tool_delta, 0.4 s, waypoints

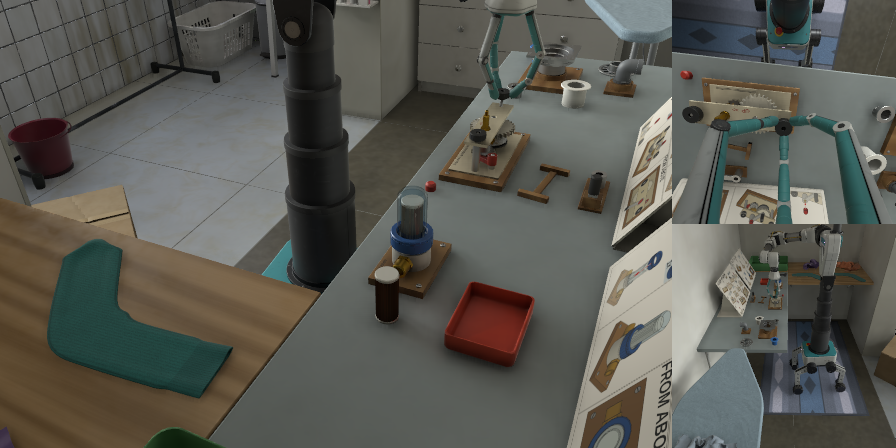R 279 454 1082, 0 100 0, 78 0 63, 21, tips 0 -16 199, 13 8 199, -17 10 199. Base. Camera 1377, -3 56 83, 100 5 0

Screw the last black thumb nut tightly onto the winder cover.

R501500511500500500485t499511497i484491494m518488493
